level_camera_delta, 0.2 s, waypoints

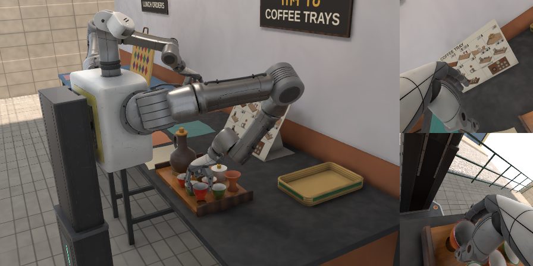R -31 745 1348, 0 100 0, -96 0 29, 50, tips 13 14 134, 26 80 136, 7 80 135, -11 47 60. L -48 508 1839, 0 100 0, -83 0 -55, 74, tips 11 -6 134, 26 -96 136, 7 -95 136, -11 -43 71. Base. Camera 828, -1 36 93, 100 4 0

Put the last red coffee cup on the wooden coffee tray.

R500508500500500500485t497510499i499496499m500495499r500500500 L499500500500500500501t500500500i500500500m500500500r500500500 B500500500
